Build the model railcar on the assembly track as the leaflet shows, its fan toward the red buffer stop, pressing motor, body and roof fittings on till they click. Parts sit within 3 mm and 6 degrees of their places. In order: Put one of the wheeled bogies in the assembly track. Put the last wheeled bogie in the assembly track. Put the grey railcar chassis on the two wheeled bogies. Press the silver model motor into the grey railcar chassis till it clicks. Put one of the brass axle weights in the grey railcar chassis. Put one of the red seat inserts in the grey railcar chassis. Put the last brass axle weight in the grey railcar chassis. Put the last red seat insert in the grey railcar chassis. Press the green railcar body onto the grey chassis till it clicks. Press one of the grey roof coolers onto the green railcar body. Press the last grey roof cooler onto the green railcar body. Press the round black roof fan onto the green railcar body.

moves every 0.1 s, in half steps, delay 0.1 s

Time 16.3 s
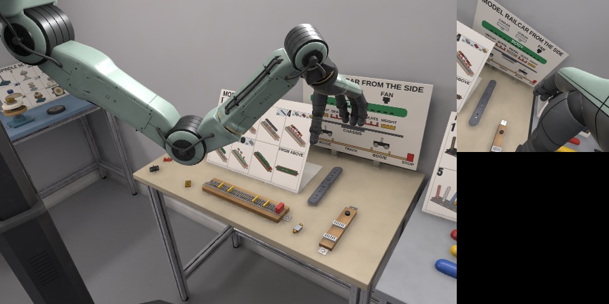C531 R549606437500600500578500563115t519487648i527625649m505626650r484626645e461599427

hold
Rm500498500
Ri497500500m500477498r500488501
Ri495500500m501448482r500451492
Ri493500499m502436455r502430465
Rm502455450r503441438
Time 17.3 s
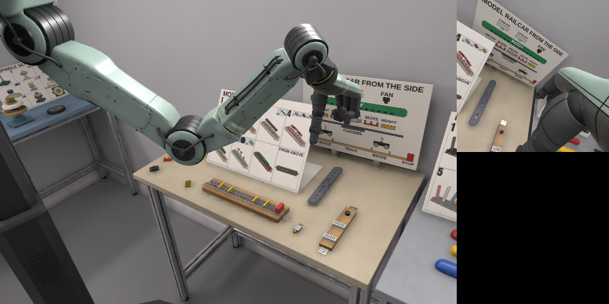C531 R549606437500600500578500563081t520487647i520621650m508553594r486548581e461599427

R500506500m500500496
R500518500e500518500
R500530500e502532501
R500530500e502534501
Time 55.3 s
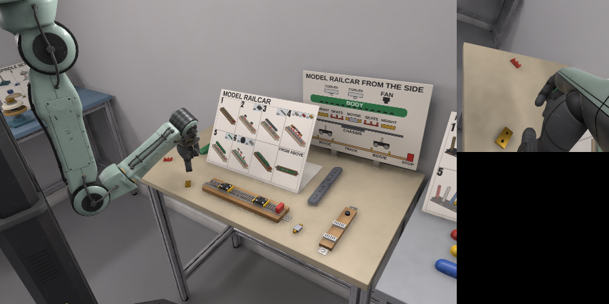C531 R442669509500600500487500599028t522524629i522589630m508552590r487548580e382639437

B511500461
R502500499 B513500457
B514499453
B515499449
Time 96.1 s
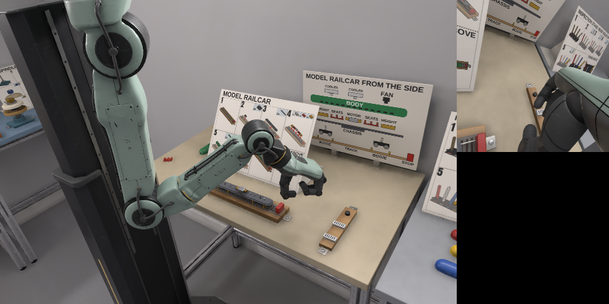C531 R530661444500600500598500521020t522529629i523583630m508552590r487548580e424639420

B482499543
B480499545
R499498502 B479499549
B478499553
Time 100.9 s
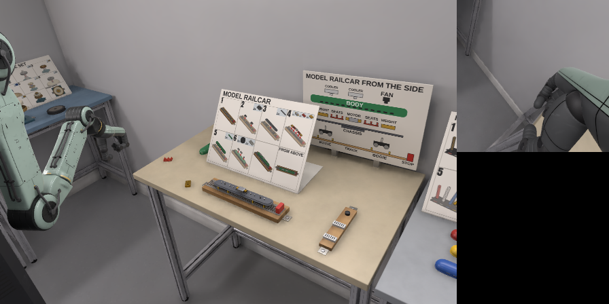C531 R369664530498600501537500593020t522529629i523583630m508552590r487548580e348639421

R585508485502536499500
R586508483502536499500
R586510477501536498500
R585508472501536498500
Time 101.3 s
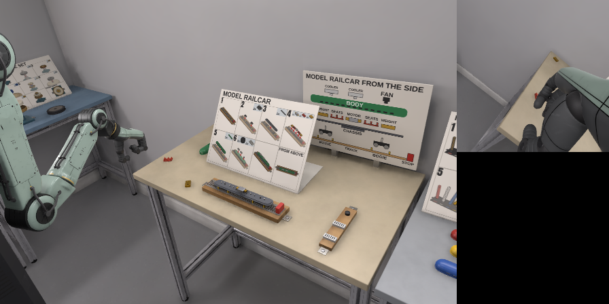C531 R388666527498600503561499579020t522529629i523583630m508552590r487548580e346639423

R580508469501536496500
R574510465501536496500
R569510463501536498500
R566510465499536498500
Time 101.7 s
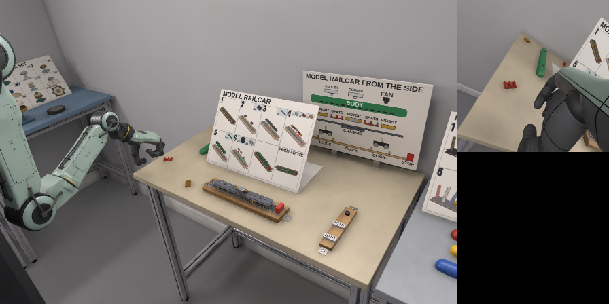C531 R405668520500600504580498560020t522529629i523583630m508552590r487548580e344639424

R561512468497536495500
R557514468497536495500
R552514469499536498500
R551514469499536498500
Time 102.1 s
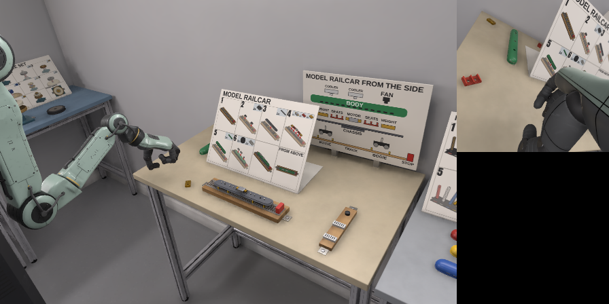C531 R419670512502600503593497536020t522529629i523583630m508552590r487548580e345639427

R549514468497536497500
R548516470497536497500
R543518473497532497500
R536518477497528497500
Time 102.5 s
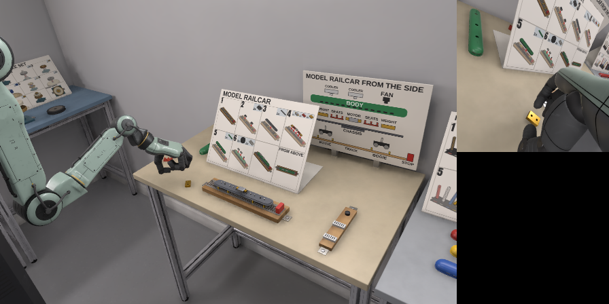C531 R431674505504600501600496507020t522529629i523583630m508552590r487548580e347639431

R527516485499522498500
R518516488498514499500
R509510492498506499500
hold
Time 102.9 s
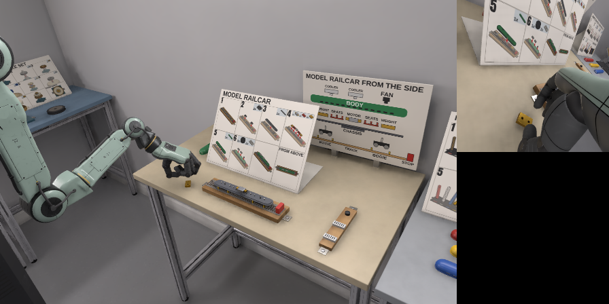C531 R435677502504600500600496495020t522529629i523583630m508552590r487548580e349639433

hold
hold
R506514502500508500500
R512530501500512500500
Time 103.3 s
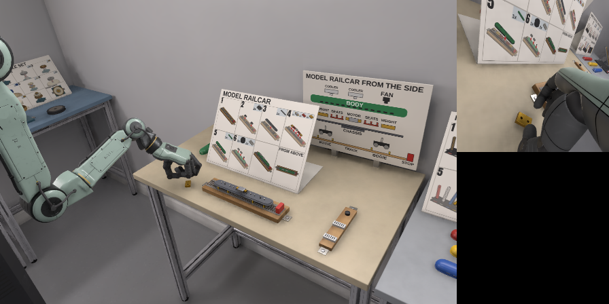C531 R435679502504600500600496493020t522529629i523583630m508552590r487548580e349639434

R510534501500508500500
R504530501
R500524500
R498518499
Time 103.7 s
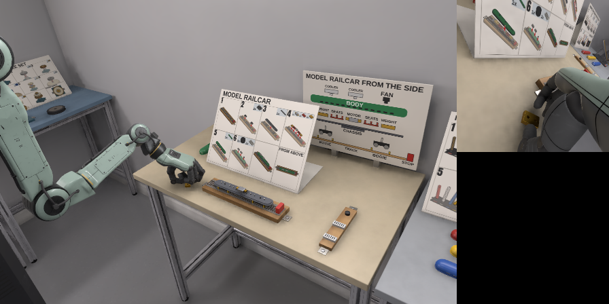C531 R437685502504600499599496489020t522529629i523583630m508552590r487548580e350640435

hold
R500502500
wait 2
Rt500503500i500497500
Rt500505500i501495500
hold
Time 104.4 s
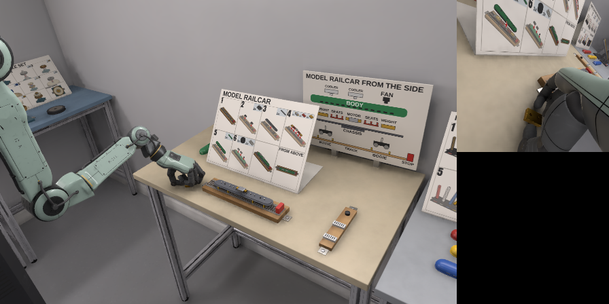C531 R437686502504600500599496489018t522530628i523582630m508552590r487548580e350639434

Ri501495500
Ri500495500
Rt500501500i500495500
Rt500503500i500495500
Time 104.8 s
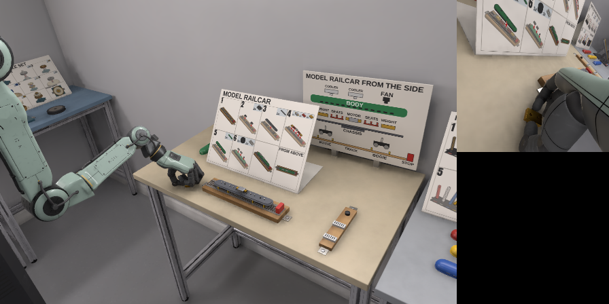C531 R437686502504600500599496489010t522534628i524575630m508552590r487548580e350639434

Rt500504500i501495500
Rt500500501i500499500
Rt500501499i500498499m500500499r500500499
Rt501503498i501496497m500500496r500500497
R500500500t501504498r500500496
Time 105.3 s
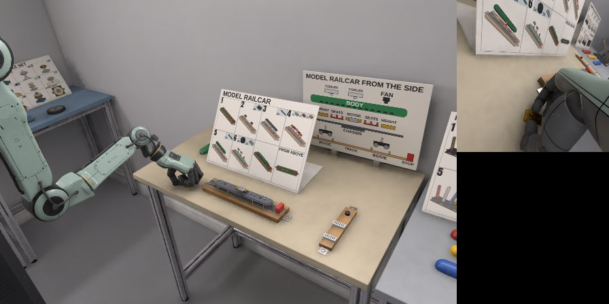C531 R437686502504600500599496489008t522536629i524573631m508552589r487548579e350640434

R500496500t500505499i501495498m500500496
R500490500m500500496r500500497
R500484500m500500496r500500497
R500482500i501494498m500500496r500500497
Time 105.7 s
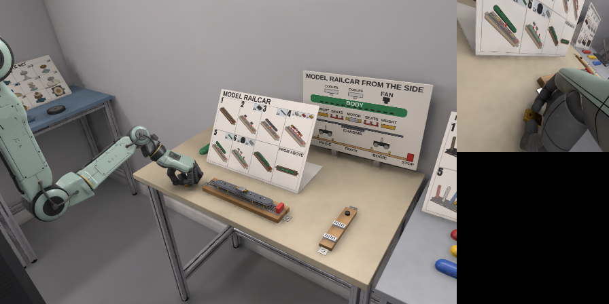C531 R437685502504600500599496489007t522536629i524572631m508552583r487549575e350640434

R500488500m500500496r500501497
Rm500500496r500501497
hold
Rm500501497r500501497
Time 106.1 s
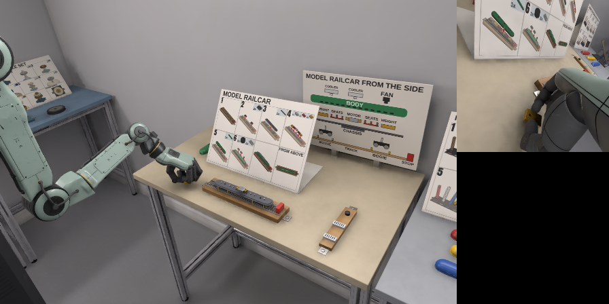C531 R437683502504600500599496489007t522536629i524572631m508552578r487549571e350640435

R502496499
R512480493500496500500
R528462483500490500500t501505498m500501499r500502499
R548448470500482500500
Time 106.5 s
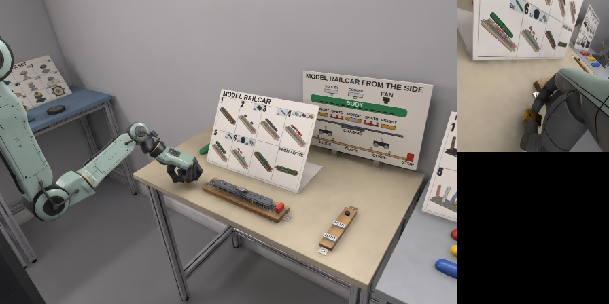C531 R438680501504600500600496492007t522536629i524572631m508553576r487550568e350640435

R566444458500476500500
R576446451500472500500
R579450448500470500500
R581454448499470498500
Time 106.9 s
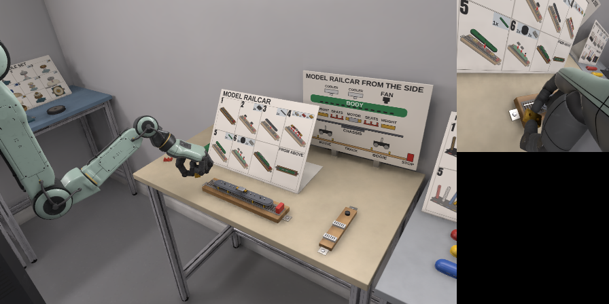C531 R453668491504600501599496511007t523536629i524572631m508554575r487552568e355639438

R586462447499470498500
R586472446501468498500
R589478442501468498500
R589488442498468499500
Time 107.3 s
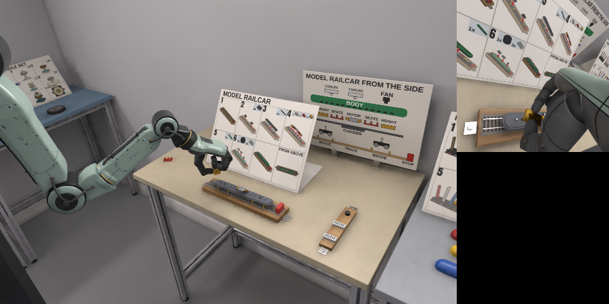C531 R472661480504600502594496535007t523536629i524572631m508554575r487552568e370638441

R589498442498466499500
R589508442501466498500
R586516446501468498500
R576528451500472500500
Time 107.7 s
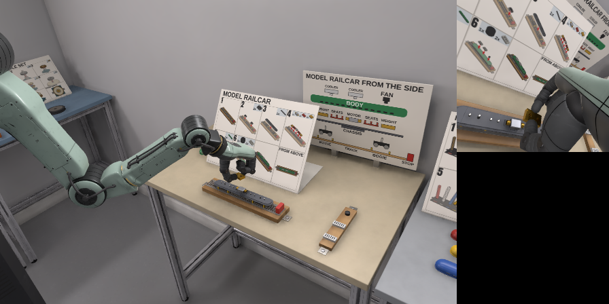C531 R492661467503600503581496558007t523537629i524572631m508554575r487552568e390632437

R561538461500478500500
R538540476501486498500
R517534490499494498500
R505520497499498498500
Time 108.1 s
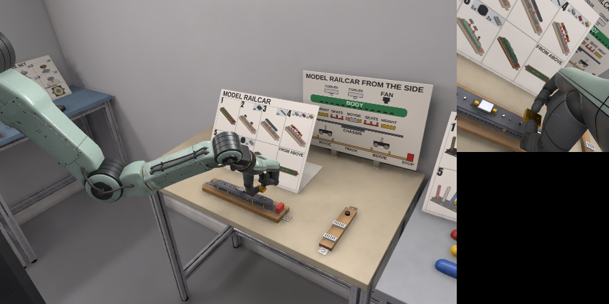C531 R504669460502600504572496569007t523537629i524572631m508554575r487552568e400627434

hold
R498502501
hold
hold
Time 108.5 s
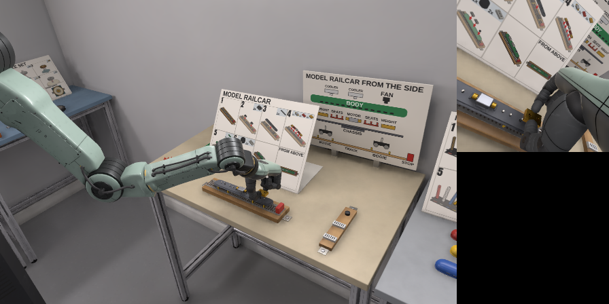C531 R504671459503600503572495570007t523537629i524572631m508554575r487552568e399627434

hold
R498502501500502500500
R496508501500504500500
R496510501
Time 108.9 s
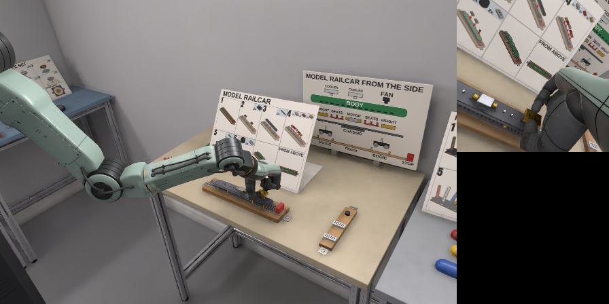C531 R504672460503600503573495569007t523537629i524572631m508554575r487552568e398628435

R498512499
R500512500
R500512500
R500512500
